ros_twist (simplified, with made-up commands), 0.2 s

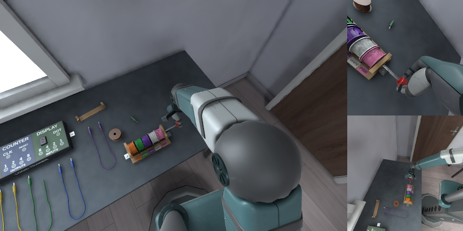R 76 515 57, 14 -44 -89, -17 87 -46, 11, tips 16 28 124, 15 63 126, 7 45 63. Base. Head 72 63. Camera -40 233 735, 14 43 -89, 95 -32 0

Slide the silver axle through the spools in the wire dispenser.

twist: {linear: {x: -0.066, y: -0.016, z: -0.004}, angular: {x: 0.14, y: 0.02, z: 0.00}}
gripper: {position: 0.000}
thumb: {thumb_x: 0.000, thumb_y: 0.000, thumb_z: 0.000}
index: {index_x: 0.000, index_y: 0.000, index_z: 0.000}
middle: {middle_x: 0.000, middle_y: 0.000, middle_z: 0.000}
cmd_vel: {linear: {x: 0.000, y: 0.000}, angular: {z: 0.00}}
head: {pan: 0.00, tilt: 0.00}
